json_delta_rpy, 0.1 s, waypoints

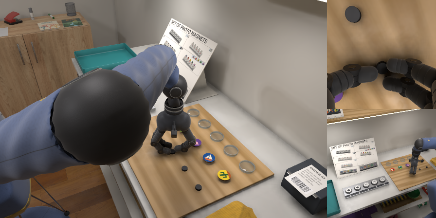R 665 -275 18, 1 0 -100, -86 50 0, 9, tips 0 -17 158, 15 17 160, -15 13 159. Base. Camera 338 -868 672, 36 74 -57, 90 -44 0

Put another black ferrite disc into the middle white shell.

{"arm": {"position": {"x": 0.1, "y": -0.5, "z": 12.4}, "rotation": {"roll": 0.0, "pitch": 0.1, "yaw": 0.2}, "grip": 0.00, "thumb": {"thumb_x": 0.0, "thumb_y": 1.2, "thumb_z": -1.3}, "index": {"index_x": 0.0, "index_y": -3.2, "index_z": -1.1}, "middle": {"middle_x": 0.0, "middle_y": 0.5, "middle_z": -0.1}}, "base": {"forward": -0.1, "left": 0.6, "turn_left": 0.0}}
